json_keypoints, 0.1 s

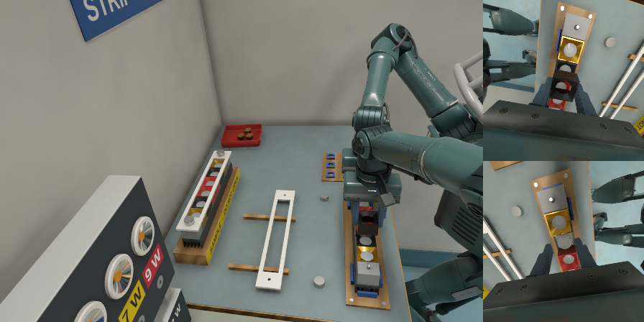R 312 -100 98, 0 0 -100, -100 7 0, 43. L 318 29 121, 0 -1 -100, 100 -7 0, 42. Base. Camera 440 645 715, 19 -81 -56, -98 -15 -12
{"right": {"points": [311.5, -99.6, 218.1, 343.3, -101.8, 98.1, 280.1, -97.3, 98.0]}, "left": {"points": [317.9, 29.6, 241.3, 349.1, 26.3, 121.4, 287.5, 30.7, 121.2]}, "base": [0.0, 0.0, 0.000]}

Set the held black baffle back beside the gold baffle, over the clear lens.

{"right": {"points": [312.5, -134.0, 236.1, 342.6, -137.2, 116.1, 282.4, -133.1, 116.1]}, "left": {"points": [317.1, 18.5, 241.3, 343.2, 15.6, 121.4, 291.6, 19.4, 121.2]}, "base": [0.0, -0.1, 0.000]}
